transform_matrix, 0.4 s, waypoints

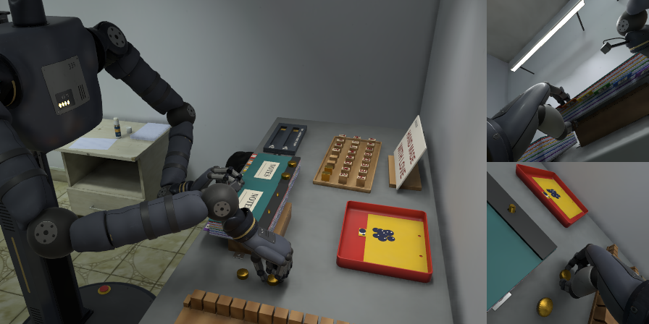R 664 -112 795, -1 0 -100, 96 28 0, 8, tips 15 31 124, 15 65 125, 6 43 67, -10 40 59, -21 40 54. L 501 117 847, 98 3 -19, -19 -1 -98, 34, tips 16 -23 124, 24 -73 125, 6 -72 124, -10 -43 56, -22 -42 51. Base. Camera 854 -807 1433, -30 84 -45, 94 33 -2
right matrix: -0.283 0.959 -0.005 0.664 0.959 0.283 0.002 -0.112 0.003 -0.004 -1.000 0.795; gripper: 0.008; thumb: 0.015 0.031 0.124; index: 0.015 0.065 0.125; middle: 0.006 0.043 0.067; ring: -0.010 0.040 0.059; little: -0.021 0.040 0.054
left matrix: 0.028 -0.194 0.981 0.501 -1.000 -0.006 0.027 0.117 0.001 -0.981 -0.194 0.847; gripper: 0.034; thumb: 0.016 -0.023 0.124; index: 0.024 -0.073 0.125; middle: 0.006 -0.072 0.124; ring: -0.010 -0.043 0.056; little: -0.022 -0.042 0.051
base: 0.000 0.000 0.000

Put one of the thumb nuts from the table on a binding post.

right matrix: -0.287 0.958 -0.005 0.664 0.958 0.287 0.002 -0.112 0.004 -0.005 -1.000 0.802; gripper: 0.000; thumb: 0.017 0.046 0.119; index: 0.017 0.049 0.120; middle: 0.006 0.044 0.064; ring: -0.010 0.041 0.056; little: -0.021 0.041 0.052
left matrix: 0.027 -0.201 0.979 0.502 -1.000 -0.007 0.026 0.117 0.002 -0.980 -0.201 0.847; gripper: 0.020; thumb: 0.022 -0.073 0.098; index: 0.021 -0.046 0.117; middle: 0.006 -0.050 0.115; ring: -0.011 -0.043 0.056; little: -0.021 -0.041 0.051
